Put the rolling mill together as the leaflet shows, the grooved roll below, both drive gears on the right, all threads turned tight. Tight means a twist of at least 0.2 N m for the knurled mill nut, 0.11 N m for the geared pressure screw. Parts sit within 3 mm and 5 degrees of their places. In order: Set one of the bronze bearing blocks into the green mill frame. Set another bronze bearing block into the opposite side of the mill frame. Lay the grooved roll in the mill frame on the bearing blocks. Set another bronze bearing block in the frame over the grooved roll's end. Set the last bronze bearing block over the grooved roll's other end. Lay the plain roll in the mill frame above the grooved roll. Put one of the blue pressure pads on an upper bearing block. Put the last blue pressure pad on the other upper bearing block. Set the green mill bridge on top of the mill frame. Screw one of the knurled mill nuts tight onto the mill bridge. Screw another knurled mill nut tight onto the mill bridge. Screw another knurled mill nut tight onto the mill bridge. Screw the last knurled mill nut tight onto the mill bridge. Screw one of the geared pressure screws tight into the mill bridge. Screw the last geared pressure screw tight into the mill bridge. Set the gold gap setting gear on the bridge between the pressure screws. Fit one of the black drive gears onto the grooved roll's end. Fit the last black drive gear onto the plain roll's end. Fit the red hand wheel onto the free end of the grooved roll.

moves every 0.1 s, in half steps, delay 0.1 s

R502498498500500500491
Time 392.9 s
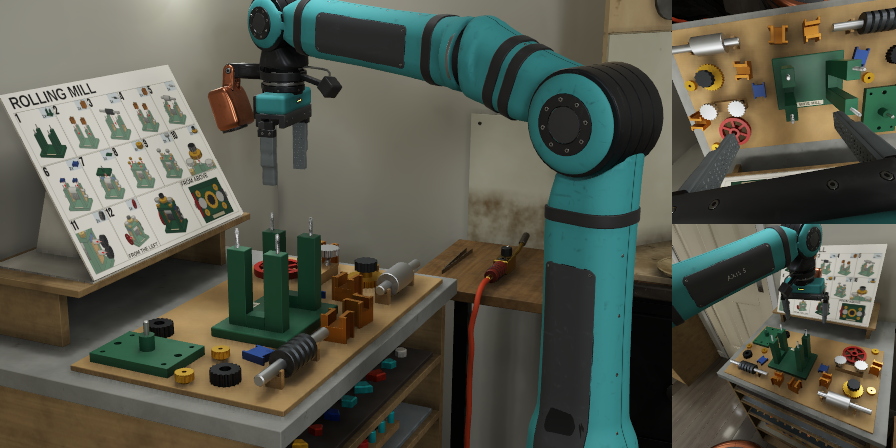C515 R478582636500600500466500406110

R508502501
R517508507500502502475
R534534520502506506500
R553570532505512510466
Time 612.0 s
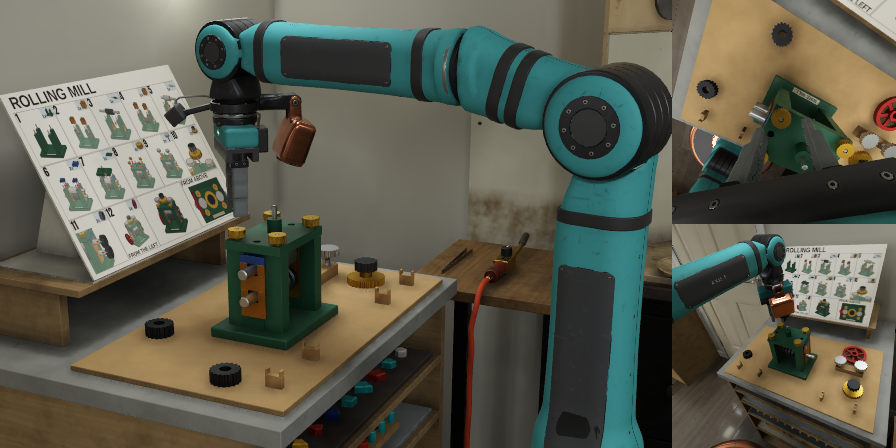C515 R461588613500600500470500596042

R545484589500398500500
R545508593500390500503
R545528589502384500500
R542538585502382500504
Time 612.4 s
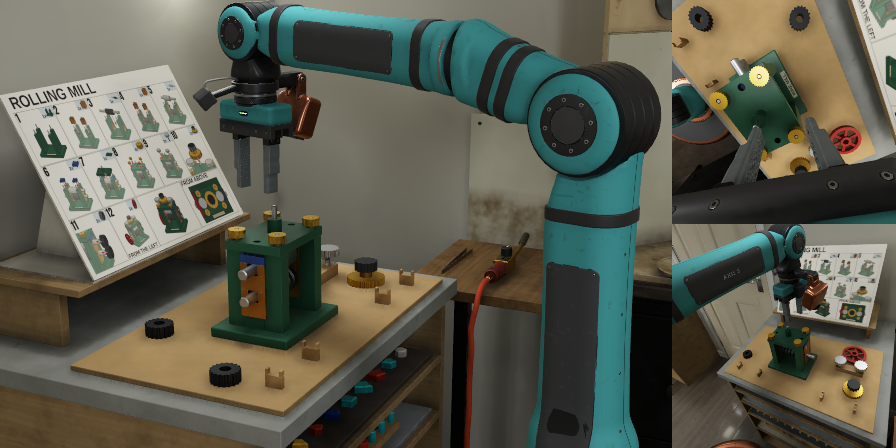C515 R468586628500600499421500562049

R542546581502380500500
R540550579502380500500
R540554577502380500500
R538560577502380500500
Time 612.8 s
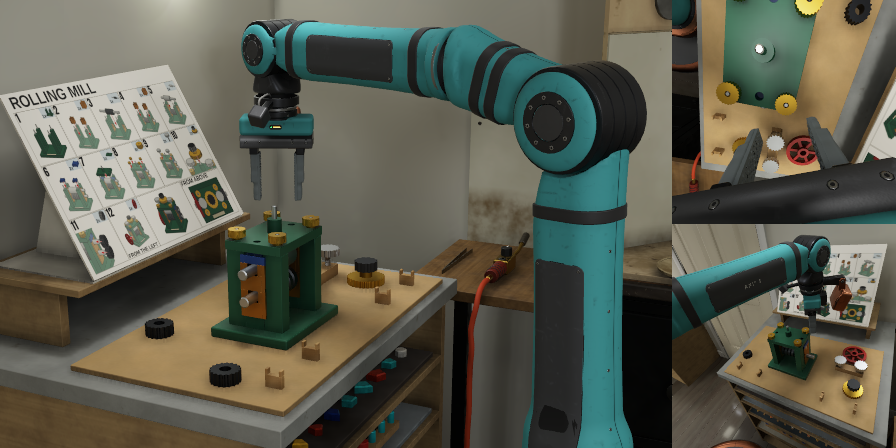C515 R475594643500600499400500494053

R540572579502380500500
R540580581502382500500
R540588575500402500500
R533590566500426500500
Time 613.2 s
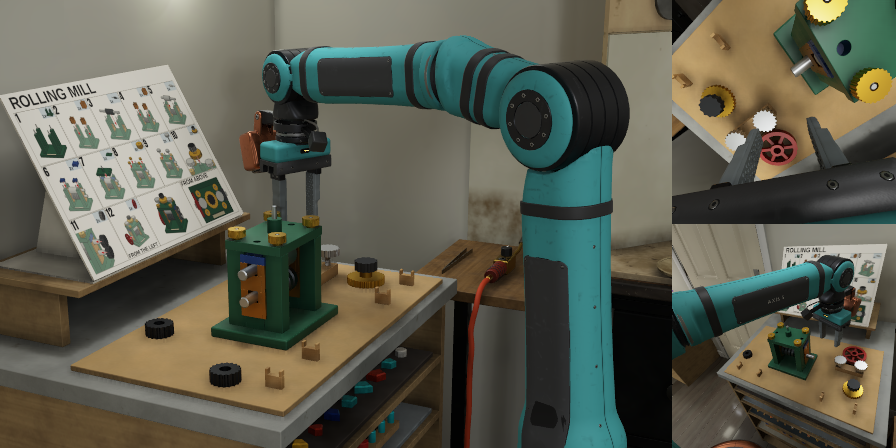C515 R482607657500600500428500430053

R523578544500458500500
R514560523502480500500
R505534508
R502514500
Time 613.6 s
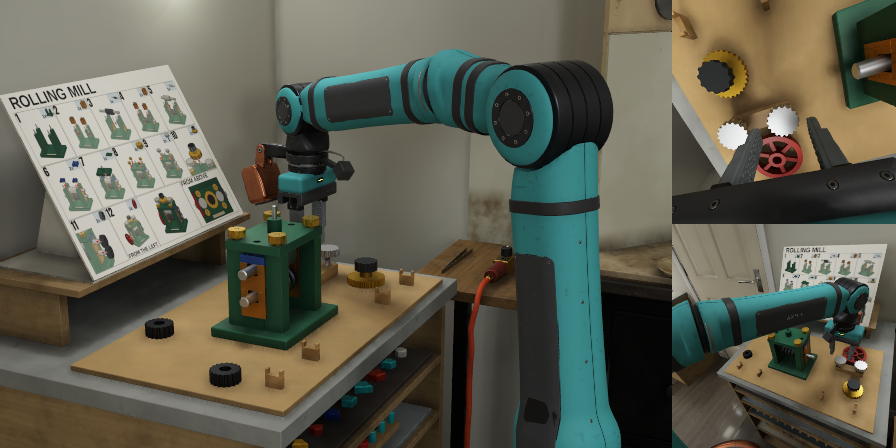C515 R486620665500600500449500414053

hold
hold
hold
R502512496
R502526496
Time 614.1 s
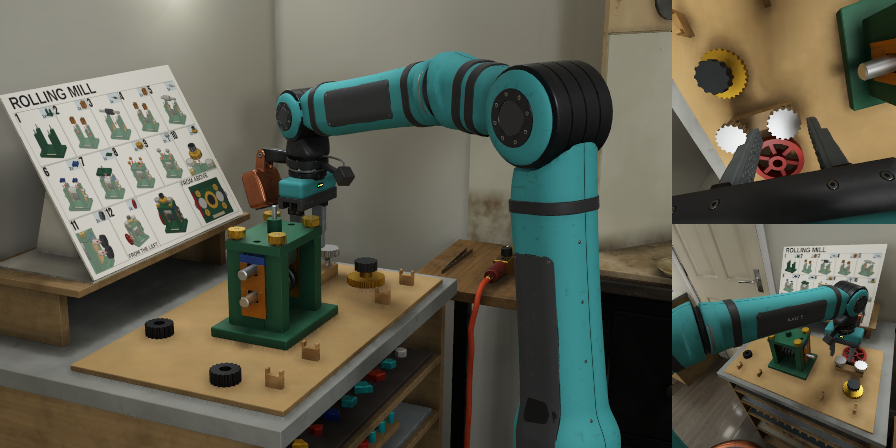C515 R486622665500600500449500414053

R504534496
R502528496
R502516498500500502500
R502506498500500502460
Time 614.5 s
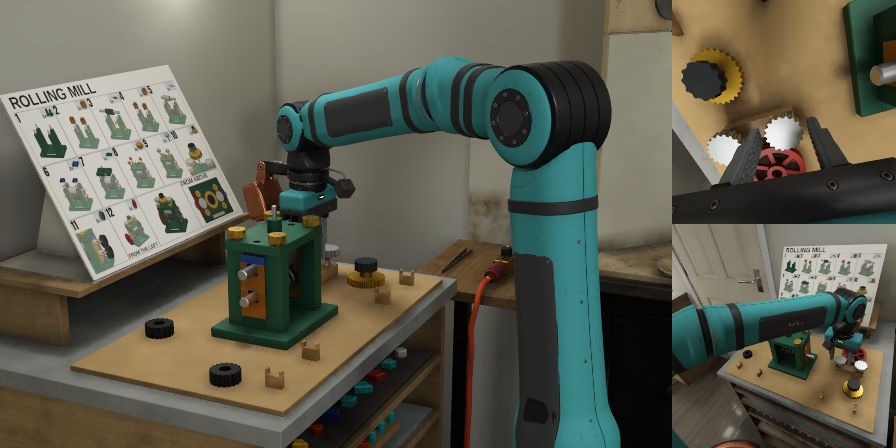C515 R486627664500600500449500414053

R502500498500500500460
R502498498500500500460
R500498498500500500490
R500494498500500500490
R500480498500500500490
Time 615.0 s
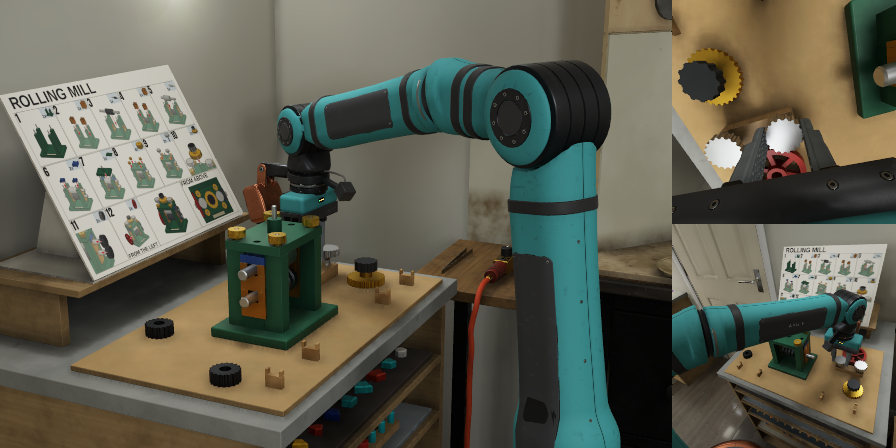C515 R486628664500600500449500414038

R502462498
R502438496
R502420496500498500500
R499420492500484500500
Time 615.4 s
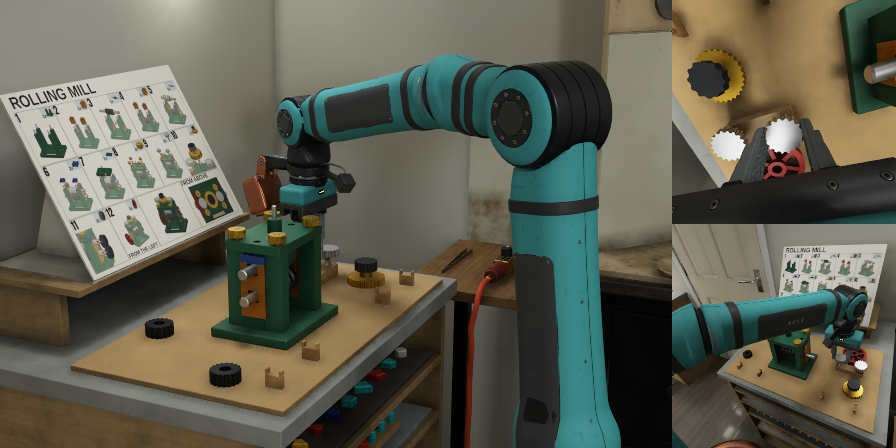C515 R486623665500600500449500414038

R499428486500466500500
R496438472500434500500
R495440462500408500500
R493446454500388500500
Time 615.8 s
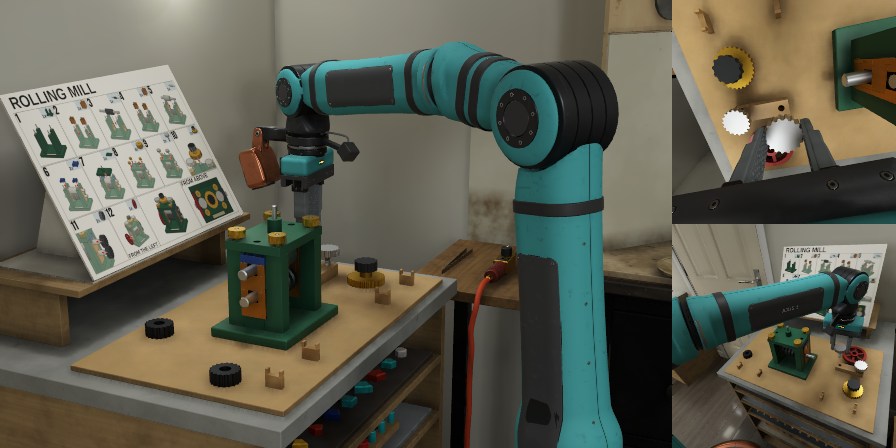C515 R486611663500600500465500406038

R493448454500382500500
R495454456500380500500
R495456458500380500500
R495460458500380500500
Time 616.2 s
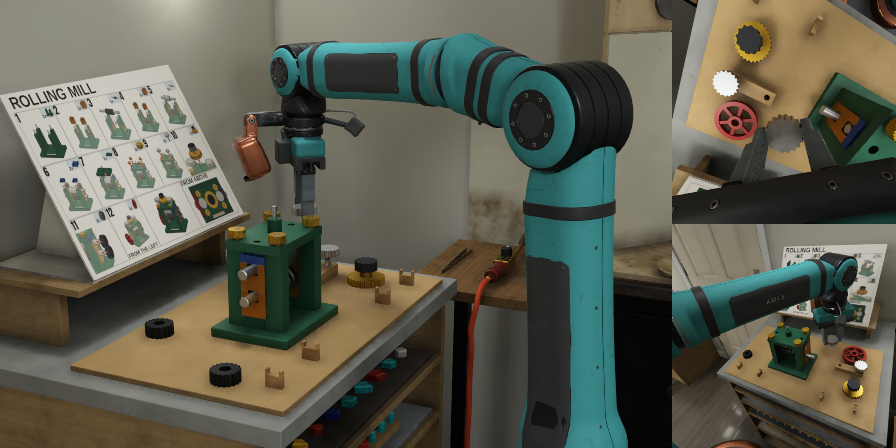C515 R484602655500600500532500405038

R495460456498378500500
R495460454498378500500
R493460454500378500500
R492458450500380500500
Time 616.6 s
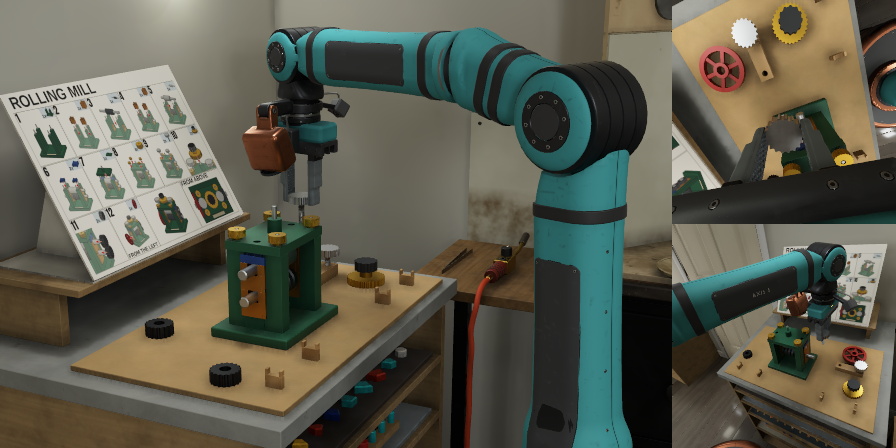C515 R483595648500600500587500451038

R492456448500382500500
R492456442500388500500
R490460441500402500500
R492472444500434500500
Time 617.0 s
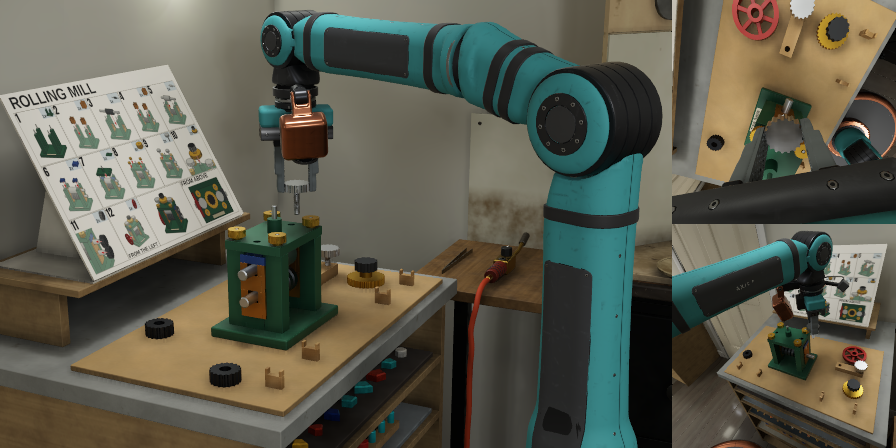C515 R481589640500600500598500521038

R494488452500466500500
R498512470
R499524486
R500522496
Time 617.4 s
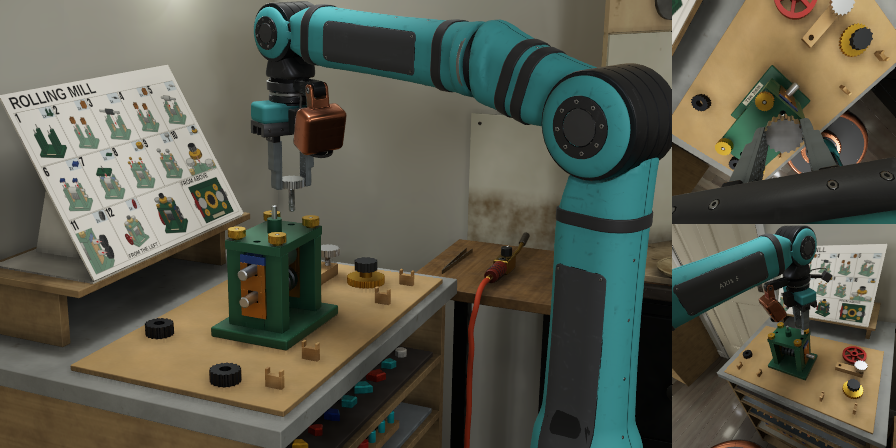C515 R480586631500600500587500548038

hold
R502500498
hold
hold
R502500498
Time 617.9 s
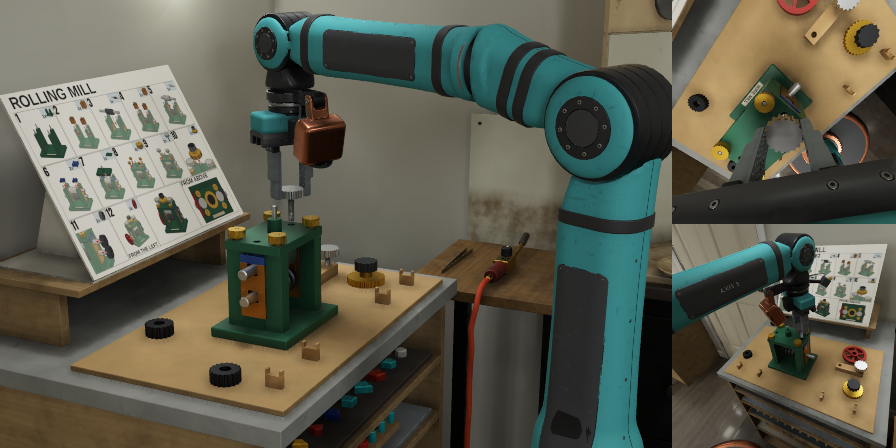C515 R480589631500600500588500548038

R502504496500498500500
R502508496
R502510496
R502510498
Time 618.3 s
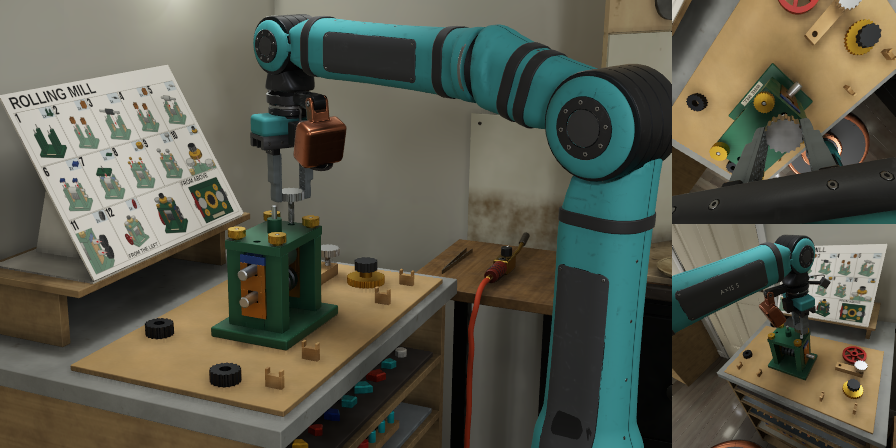C515 R480591631500600500587500549038

R502512498
R502512498
R502510498
R502508498
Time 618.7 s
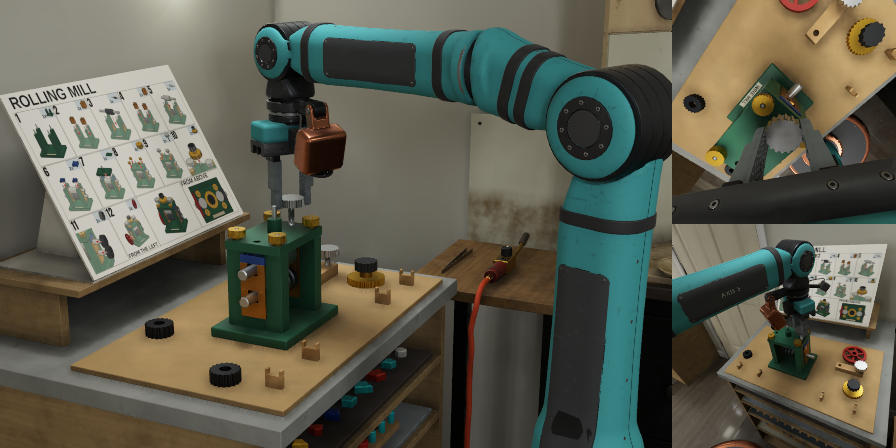C515 R480593631500600500587500549038

hold
hold
R502496498
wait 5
R502496498500546500500
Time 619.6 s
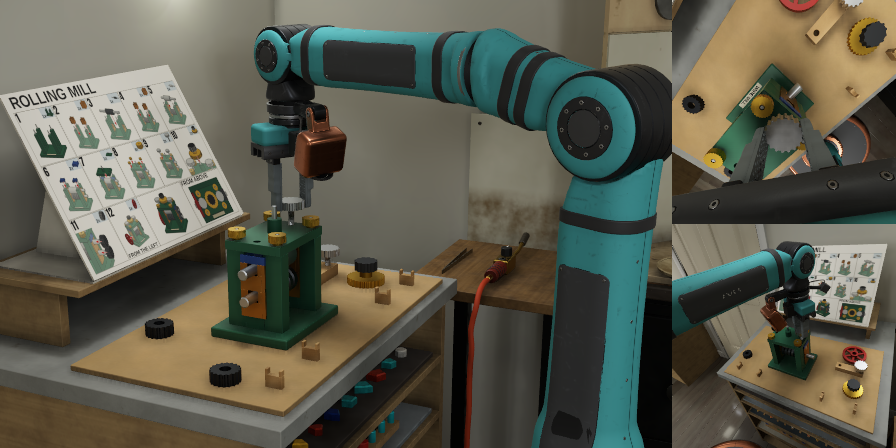C515 R480594631500600500587500549038

R502496498500590500500
R502496498500626500500
R502496498500632500500
R502496498500634500500
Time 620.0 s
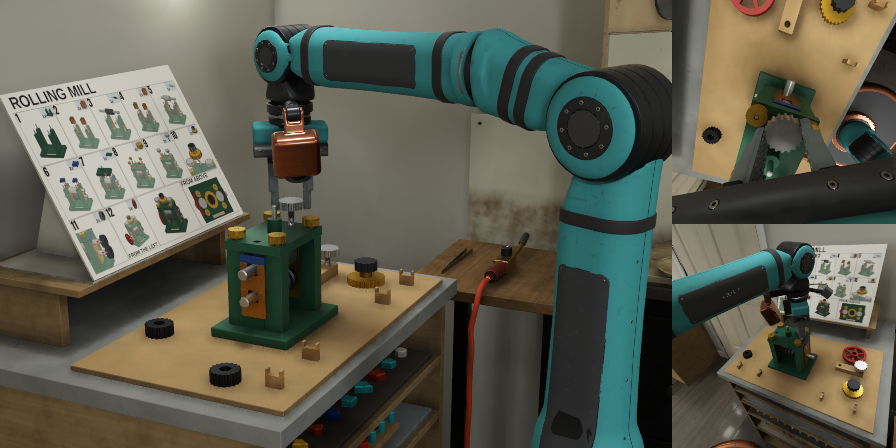C515 R480594631500600500600500499038

R502496498500634500500
R502496498500634500500
R504496498500634500500
R504496498500634500500
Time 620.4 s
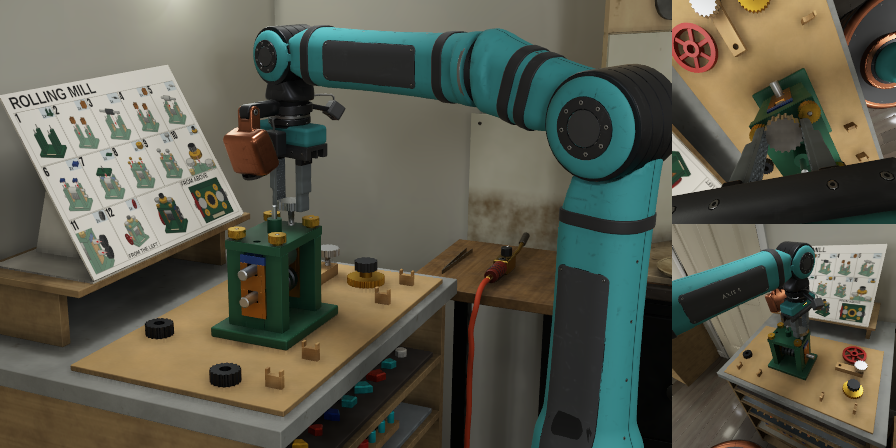C515 R480594631500600500569500427038

R504496496500636500500
R504496496500636500500
R504496496500634500500
R504496496500634500500
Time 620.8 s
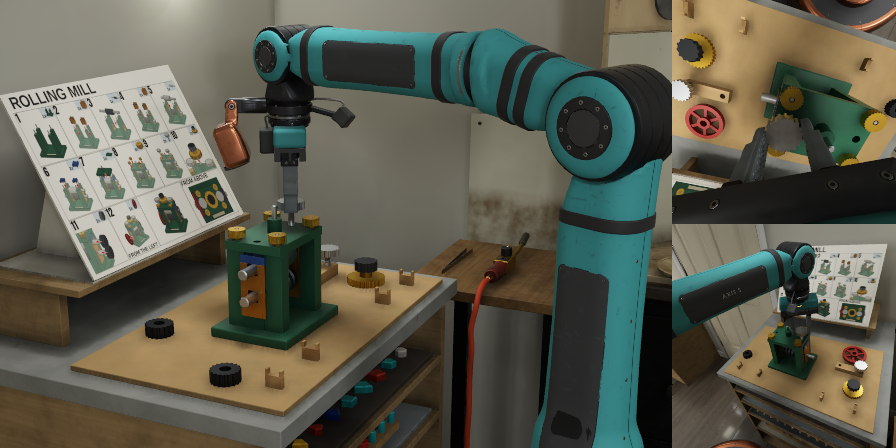C515 R480594631500600500494500400038

R504496496500634500500
R504496496500634500500
R504496496500634500500
R504496496500634500500
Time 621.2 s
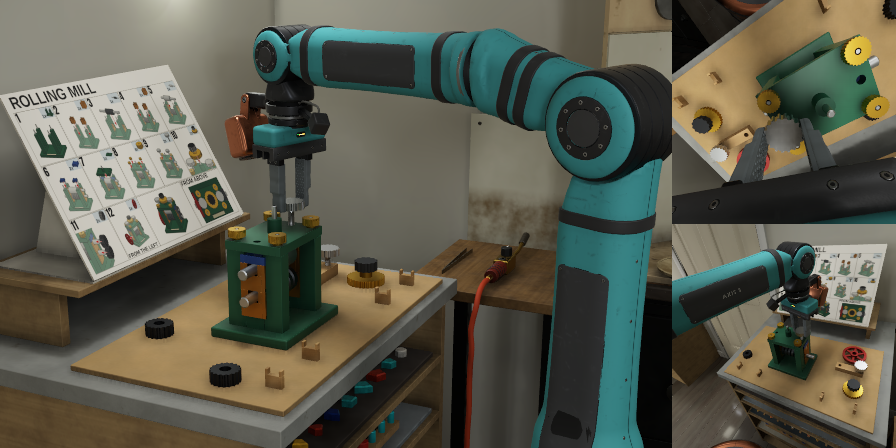C515 R480594631500600500424500435038

R504494496500636500500
R502494496500636500500
R502494496500634500500
R502494496500634500500
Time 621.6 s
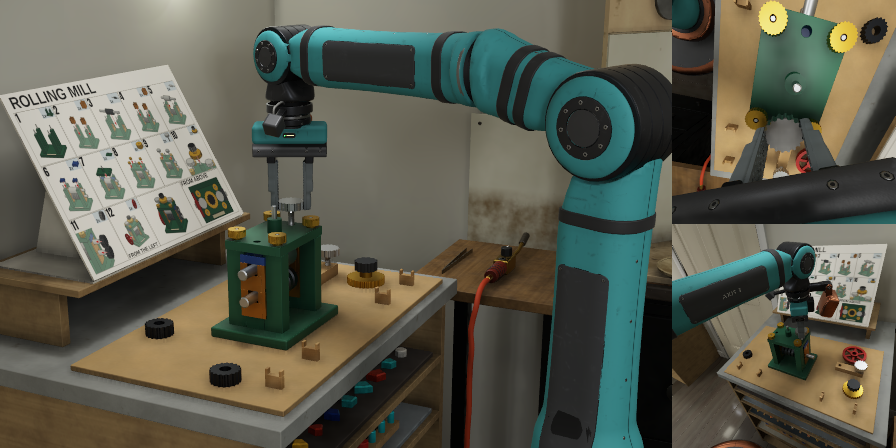C515 R480594631500600500401500511038

R502494496500634500500
R502494496500634500500
R502494496500634500500
R502494496500634500500
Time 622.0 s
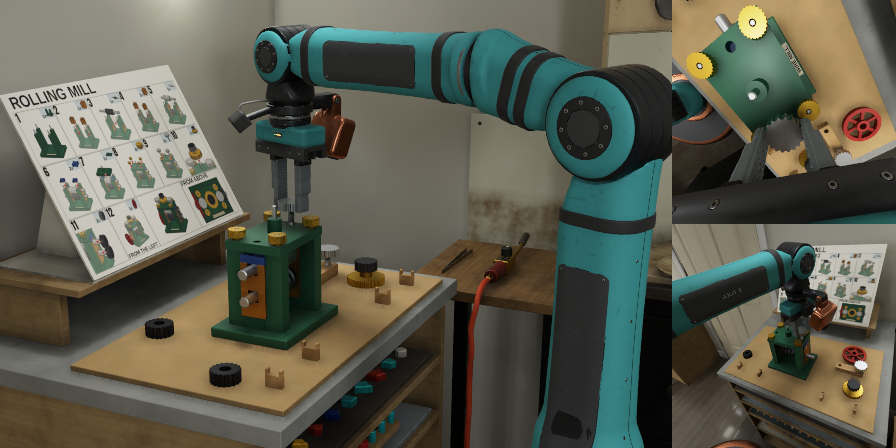C515 R480594631500600500439500579038

R502494496500636500500
R502494496500634500500
R502494496500634500500
R502494496500614500500
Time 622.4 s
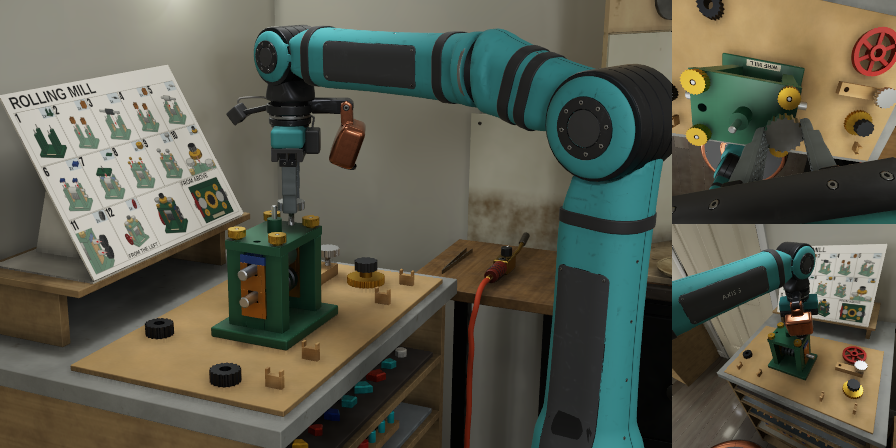C515 R480594631500600500516500599038

R502494496500572500500
hold
hold
hold
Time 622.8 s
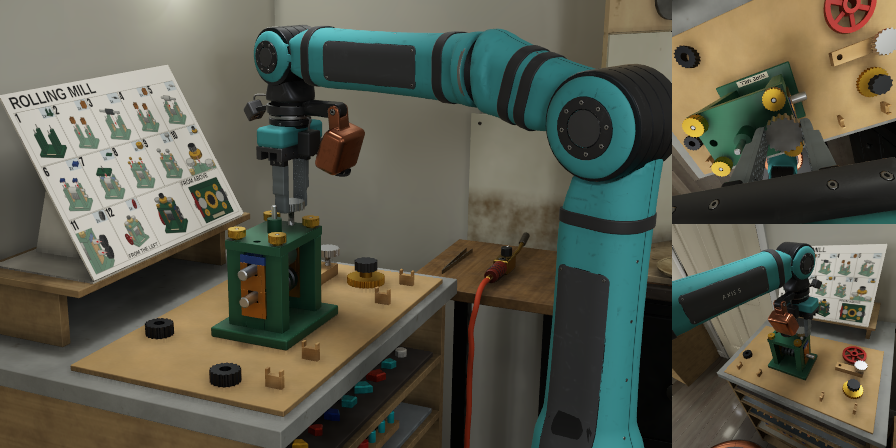C515 R480594631500600500554500584038

R502496498500500500500
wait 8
R502498498500500500510
R502496498500500500509
hold
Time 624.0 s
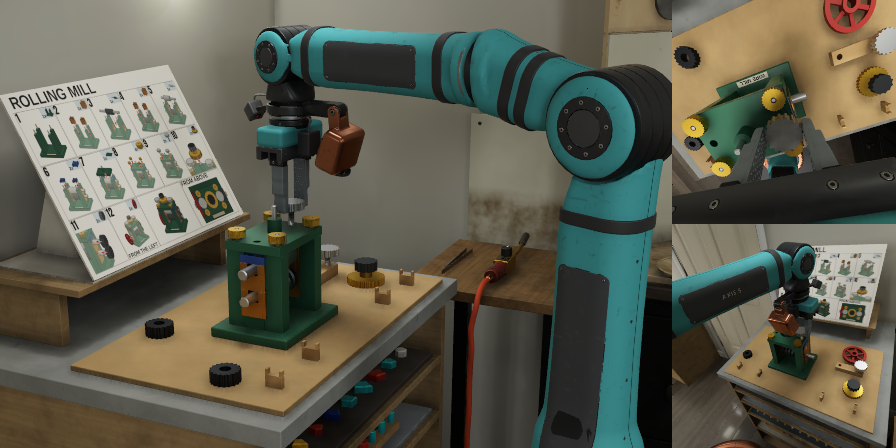C515 R480594631500600500555500584048

hold
R502498498500476500500
R502498498500432500500
R502498498500392500500
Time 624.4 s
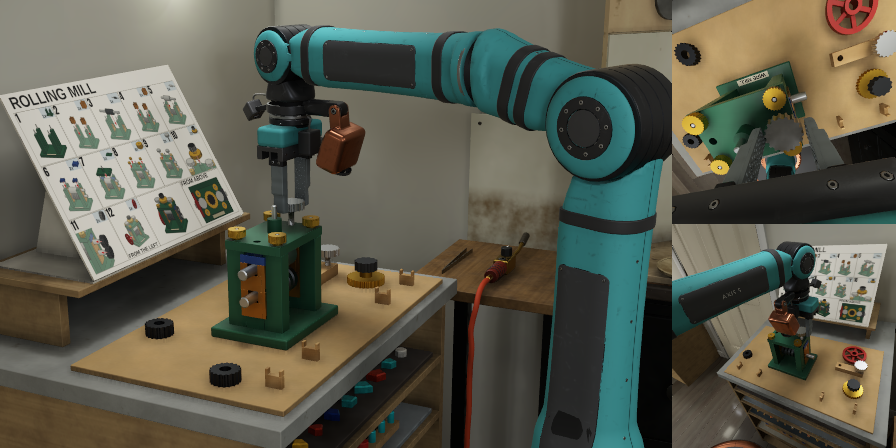C515 R480594631500600500549500587047

R500498498500372500500
R500496498502366500500
R502496498502366500500
R502496498500366502500
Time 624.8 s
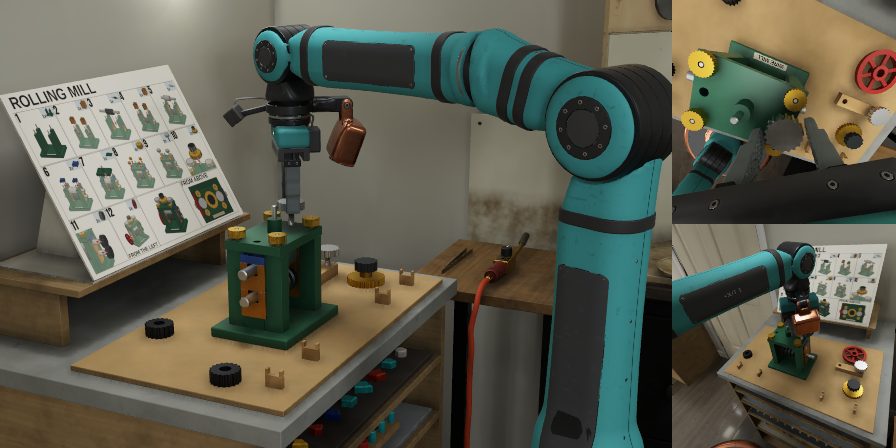C515 R480594631500600500476500597047

R502498498500366500500
R502498498500366500500
R502498498502366500500
R502498498500366500500
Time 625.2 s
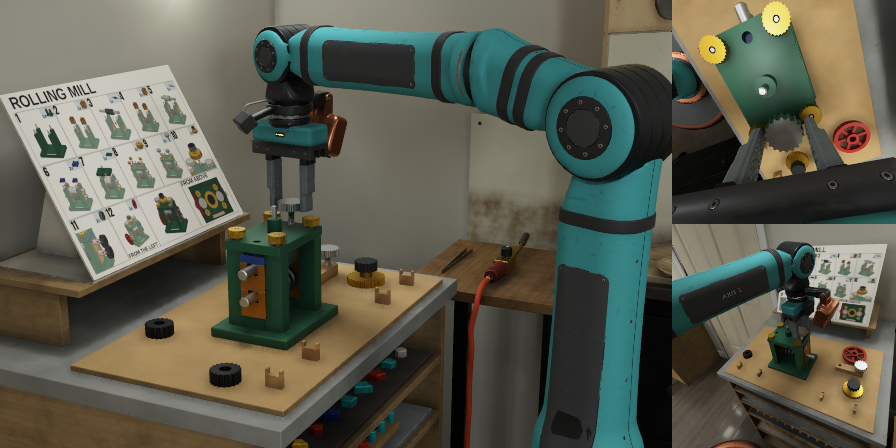C515 R480594631500600500413500549047

R502498498500366502500
R502498498500364500500
R502498498500366502500
R502498498500366500500
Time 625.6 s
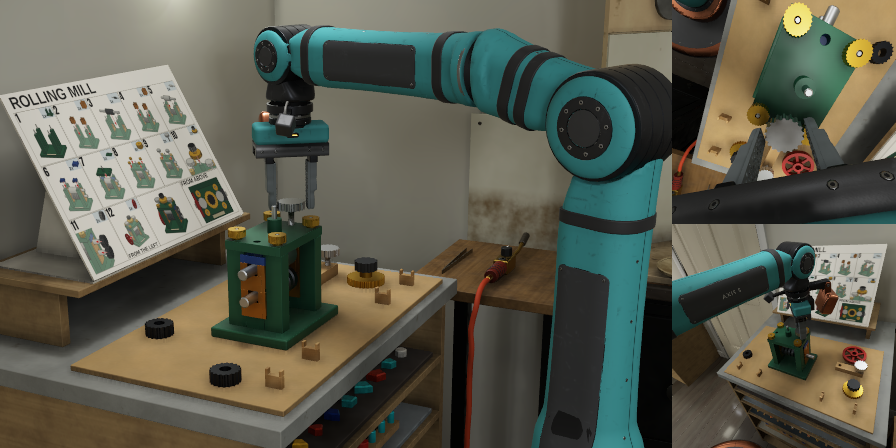C515 R480594631500600500404500471047

R502498498500366500500
R502498498500366500500
R502496498500366500500
R502496498500366500500
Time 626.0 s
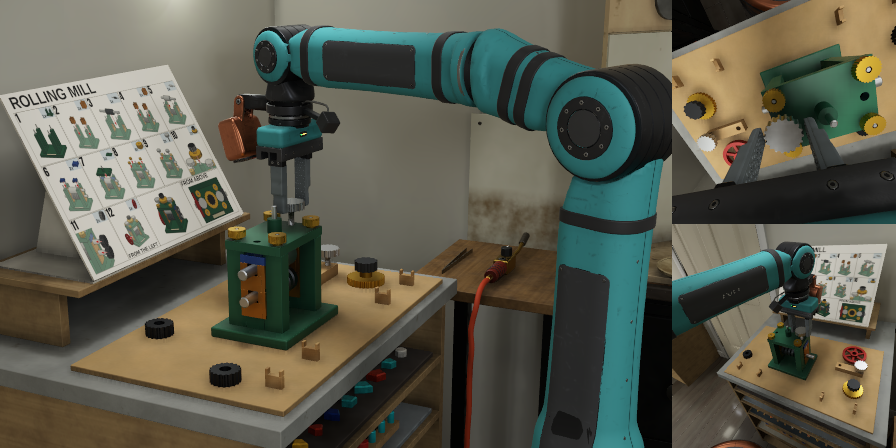C515 R480594631500600500455500411047

R502498498500364500500
R502498498500364500500
R502498498500366500500
R500498498500366500500
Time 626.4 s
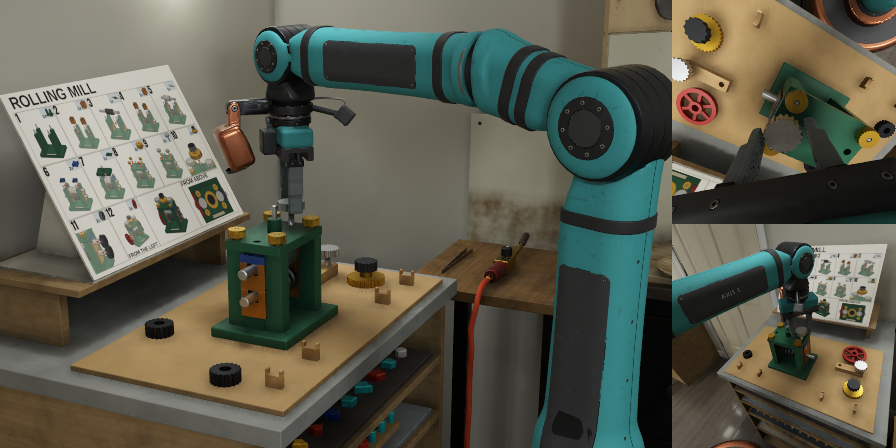C515 R480594631500600500534500406047

R500498498500366500500
R500498498498366500500
R502498500500366500500
R502498500500366500500
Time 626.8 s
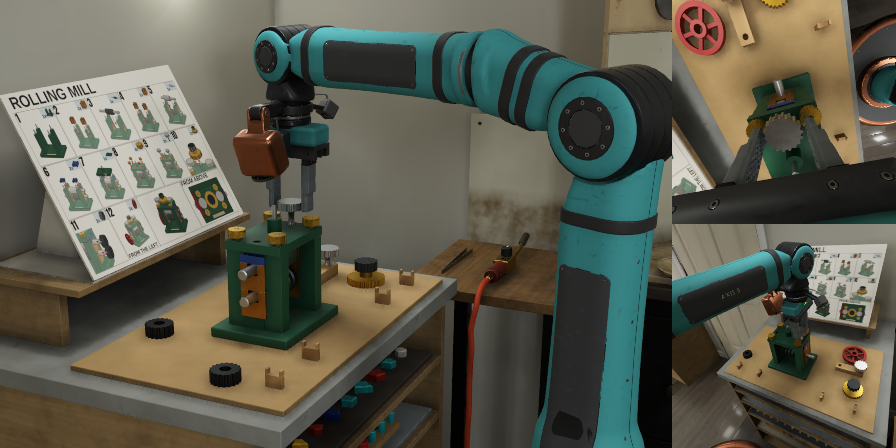C515 R480594631500600500592500460047

R502498498500366500500
R502496498500370498500
R502498498500406500500
R502498498500450500460
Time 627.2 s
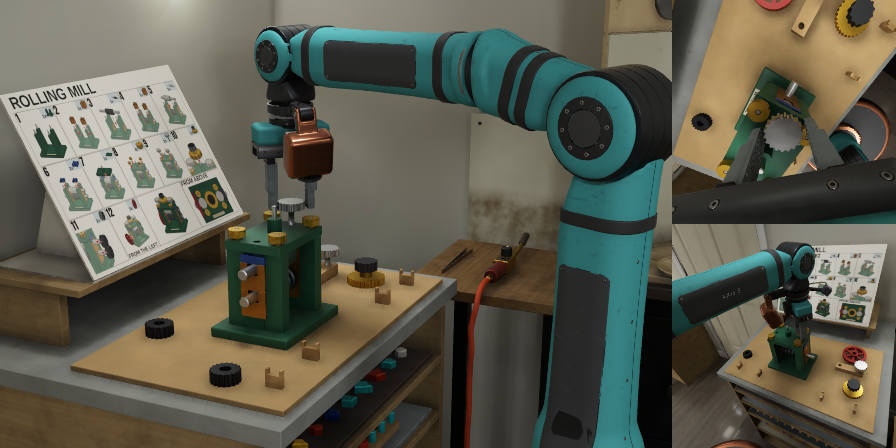C515 R480594631500600500590500543047

R502500498500484500460
R502498498500498500462
hold
R502498498500506500500
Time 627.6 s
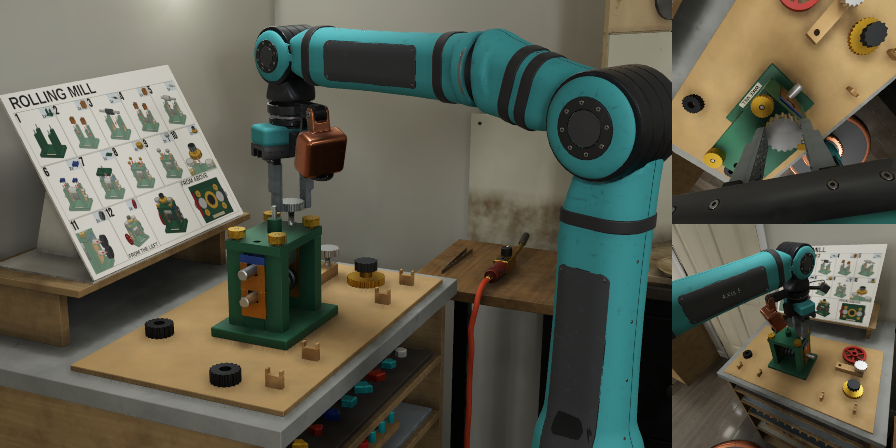C515 R480594631500600500587501549038

R502498498500542500500
R502498498500584500500
R502498498500618500500
R502498498500630500500
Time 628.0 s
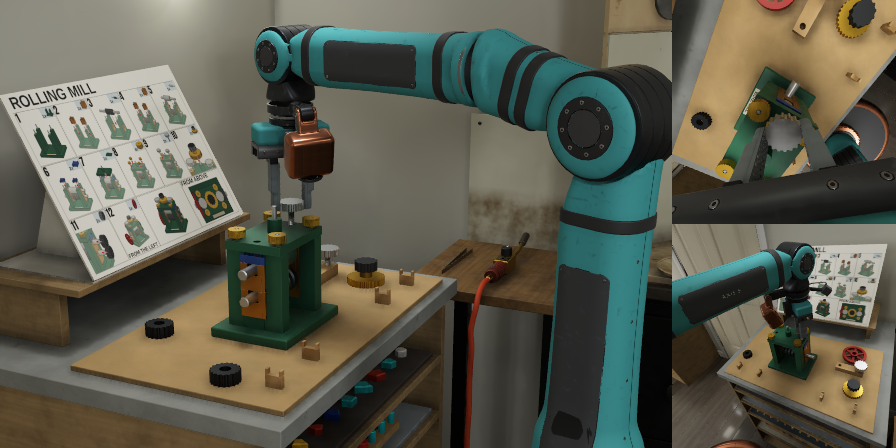C515 R480594631500600500598500521038

R502498498500634500500
R502498498500636500500
R502498498500636500500
R504498498500634500500
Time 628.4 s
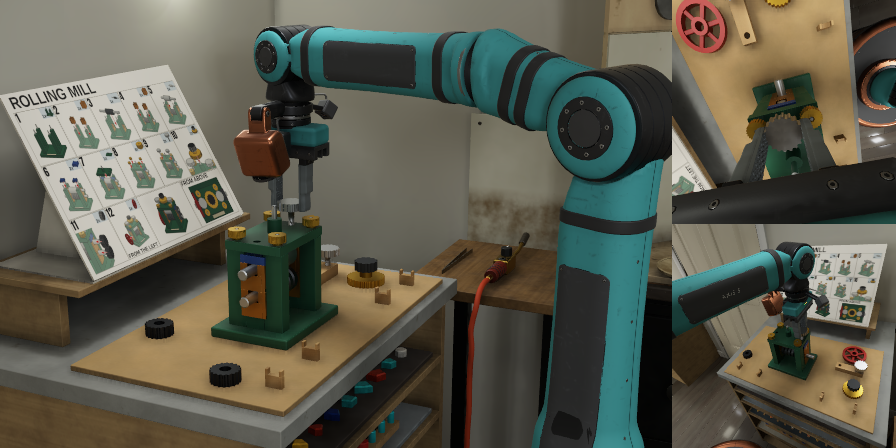C515 R480594631500600500583500444038

R504498498500634500500
R504498498500634500500
R504498498500634500500
R504498498500634500500
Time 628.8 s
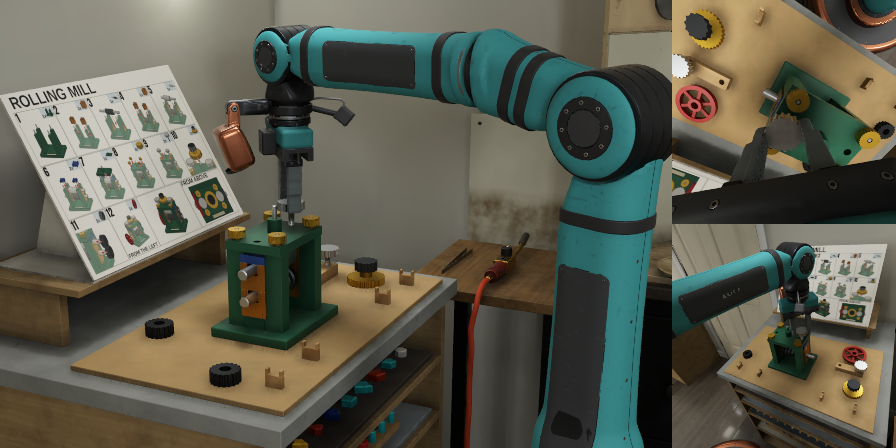C515 R480594631500600500517500401038

R504498496500634500500
R504498496500636500500
R504498496500634500500
R504498496500634500500
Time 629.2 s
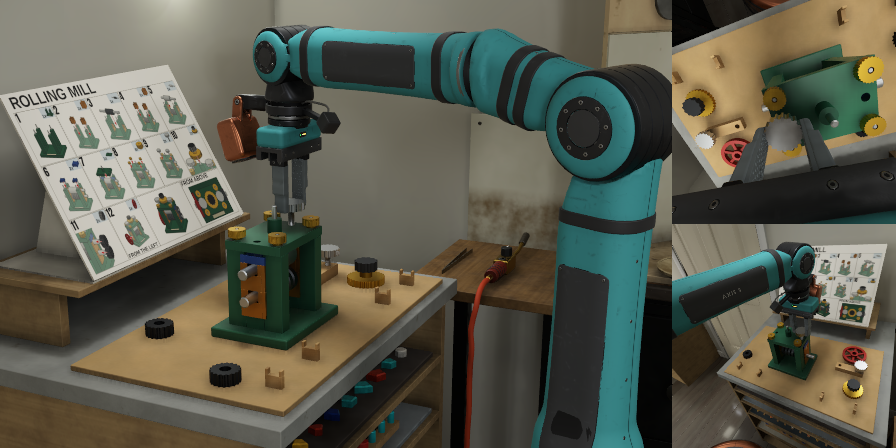C515 R480594631500600500440500420038

R504498496500634502500
R504498496500636502500
R504498496500636502500
R504498496498634500500
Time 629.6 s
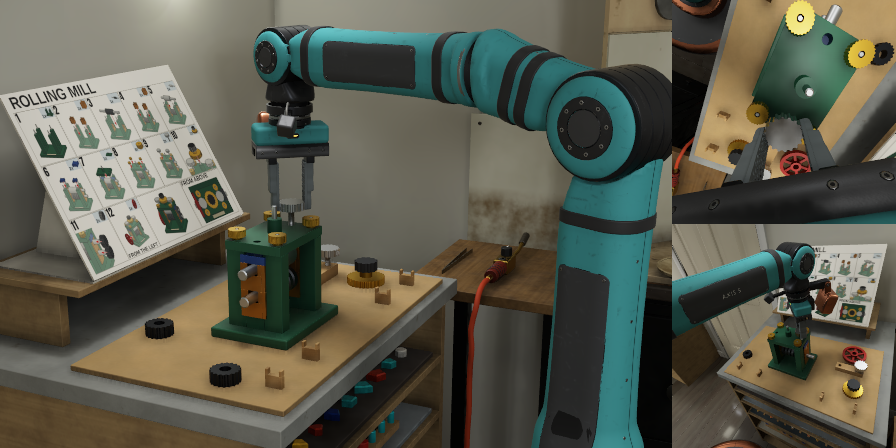C515 R480594631500600501401500489038

R502498496498634500500
R502496496498634500500
R502496496500634500500
R502496496500634500500
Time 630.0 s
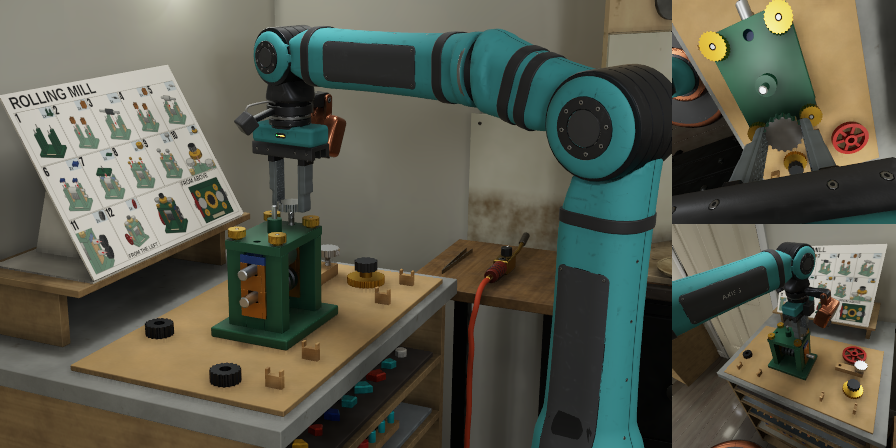C515 R480594631500600500423500564038

R502496496500634500500
R502496496500634502500
R502496496500634502500
R502496496500634500500
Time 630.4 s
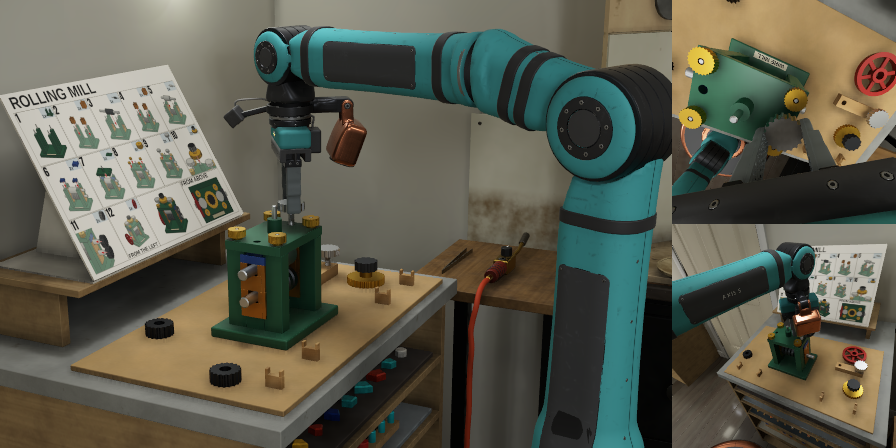C515 R480594631500600500493500600038

R502496496500618500500
R502496496500578500500
hold
hold
